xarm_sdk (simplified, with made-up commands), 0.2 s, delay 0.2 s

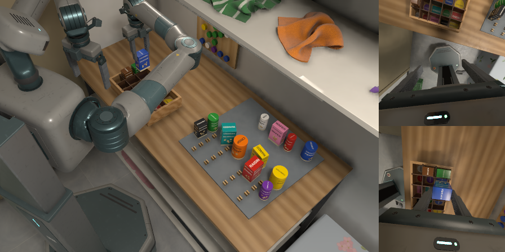R 633 41 188, 0 0 -100, 92 -39 0, 57. L 284 12 339, 0 0 -100, 0 -100 0, 128. Base. Camera -333 -711 1177, 55 28 -79, 46 -89 0
right.set_servo_cartesian([632.8, 40.6, 187.9, 180.0, -0.1, 66.9])
right.set_gripper_position(377)
left.set_servo_cartesian([284.0, 11.8, 338.9, -179.9, 0.1, 0.0])
left.set_gripper_position(850)
base.move(0.0, 0.0, 0.0)

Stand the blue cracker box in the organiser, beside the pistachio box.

right.set_servo_cartesian([632.2, 40.2, 122.9, 180.0, 0.0, 66.9])
right.set_gripper_position(364)
base.move(0.1, 0.0, 0.0)
